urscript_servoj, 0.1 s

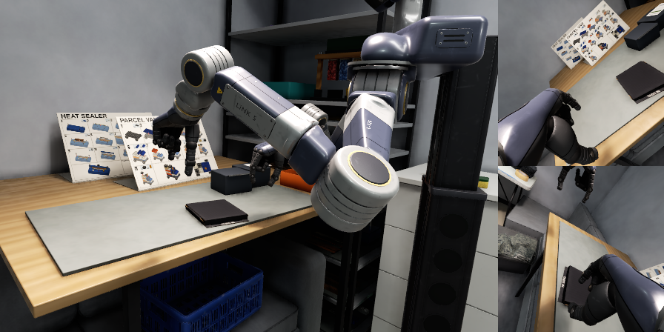R joints 23 37 -80 126 13 -84 37, 362 57 132, 16 15 -98, 77 60 22, 24, tips 15 19 124, 15 73 126, 6 44 74, -10 40 66, -21 39 60. L joints 81 67 -61 101 90 -78 -24, 466 330 220, 14 -10 -99, -80 57 -17, 50, tips 15 -2 124, 15 -91 125, 6 -43 74, -10 -40 66, -21 -39 59. Torso joints 623. Base. Camera 95 957 363, 32 -93 -20, -94 -33 4
servoj([0.4044, 0.6434, -1.3976, 2.1991, 0.2194, -1.4739, 0.6483]) # right
rq_move(191) # right
set_thumb([0.015, 0.019, 0.124]) # right
set_index([0.015, 0.073, 0.126]) # right
set_middle([0.006, 0.044, 0.074]) # right
set_ring([-0.010, 0.040, 0.066]) # right
set_little([-0.021, 0.039, 0.060]) # right
servoj([1.4198, 1.1655, -1.0655, 1.7707, 1.5625, -1.3620, -0.4139]) # left
rq_move(123) # left
set_thumb([0.015, -0.002, 0.124]) # left
set_index([0.015, -0.091, 0.125]) # left
set_middle([0.006, -0.043, 0.074]) # left
set_ring([-0.010, -0.040, 0.066]) # left
set_little([-0.021, -0.039, 0.059]) # left
set_torso([0.623])
set_base([0.000, 0.000, 0.0000])

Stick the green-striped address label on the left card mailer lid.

servoj([0.7509, 0.4465, -1.4580, 2.2753, 0.2810, -1.3606, 0.3201]) # right
rq_move(217) # right
set_thumb([0.015, 0.030, 0.122]) # right
set_index([0.016, 0.062, 0.124]) # right
set_middle([0.006, 0.044, 0.073]) # right
set_little([-0.021, 0.039, 0.059]) # right
servoj([1.4212, 1.1653, -1.0645, 1.7666, 1.5645, -1.3634, -0.4191]) # left
rq_move(122) # left
set_base([0.000, 0.000, -0.0002])
